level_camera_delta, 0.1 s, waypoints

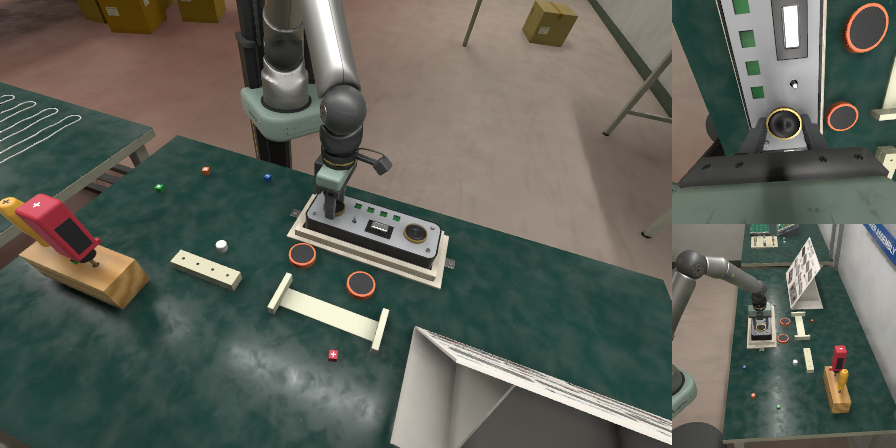R 29 485 475, 0 100 -1, -37 -1 -93, 48. Base. Camera 550, 5 76 65, 100 -6 0

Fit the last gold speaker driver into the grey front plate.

R500499500501499500490 B500500501
